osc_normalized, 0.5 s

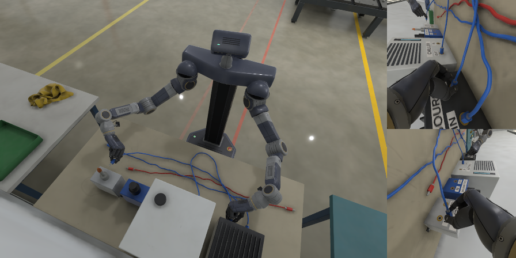R 656 -385 105, 74 0 -67, 0 100 0, 3, tips 18 34 124, 16 60 126, 7 45 63, -10 43 56, -22 42 51. L 697 282 61, 70 -2 -71, 2 100 0, 1, tips 18 -36 123, 17 -60 125, 7 -45 63, -10 -43 56, -22 -42 51. Base. Camera 945 148 1058, -55 -19 -81, -37 93 4

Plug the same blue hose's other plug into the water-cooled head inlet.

[0.000, 0.000, 0.000, 0.000, 0.000, 0.000, 1.00, -0.006, 0.000, -0.004, 0.000, 0.000, 0.000, 0.000, 0.000, 0.000, 0.000, 0.000, 0.000, 0.000, 0.000, 0.000, 0.000, 0.000, 0.000, 0.000, 0.000, 0.000, 1.00, 0.000, 0.000, 0.000, 0.000, 0.000, 0.000, 0.000, 0.000, 0.000, 0.000, 0.000, 0.000, 0.000, 0.000, 0.000, 0.000, 0.000, 0.000]
